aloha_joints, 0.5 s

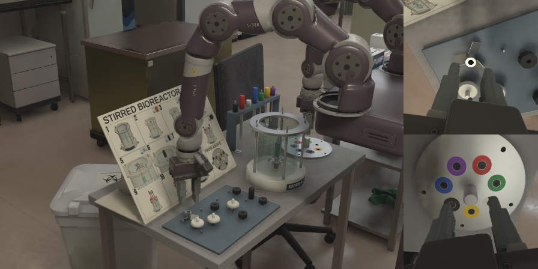R joints 16 52 29 95 -1 4 -33, 389 -284 80, 0 0 -100, 30 -95 0, 45. L joints 26 53 32 85 1 9 -55, 394 349 73, 1 0 -100, -47 -88 0, 29. Torso joints 840. Base. Camera -407 1241 782, 59 -70 -40, -76 -65 0
[0.449, 0.921, 0.564, 1.486, 0.012, 0.163, -0.953, 0.31, 0.282, 0.904, 0.510, 1.657, -0.020, 0.072, -0.570, 0.47, 0.840, 0.000, 0.000, 0.000]

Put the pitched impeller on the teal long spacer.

[0.443, 1.020, 0.565, 1.411, 0.013, 0.140, -0.947, 0.31, 0.282, 0.904, 0.510, 1.657, -0.019, 0.072, -0.571, 0.47, 0.840, 0.000, 0.000, 0.000]
